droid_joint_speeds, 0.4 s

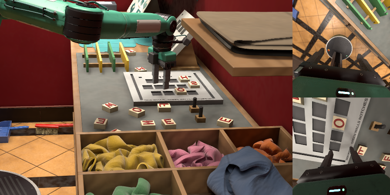R joints 81 65 -90 89 -94 81 22, 600 -478 76, 1 0 -100, 3 -100 1, 56. L joints 103 33 -79 132 110 -95 111, 359 83 284, 0 0 -100, 17 -99 0, 110. Torso joints 613. Base. Camera -251 -1805 636, 48 80 -37, 87 -50 4

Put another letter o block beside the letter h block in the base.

[-0.11, 0.64, 0.03, 0.49, -0.02, -0.09, -0.67, 0.49, 0.00, 0.00, 0.00, 0.00, 0.00, 0.00, -0.01, 0.00, 0.000, 0.000, 0.000, 0.000]
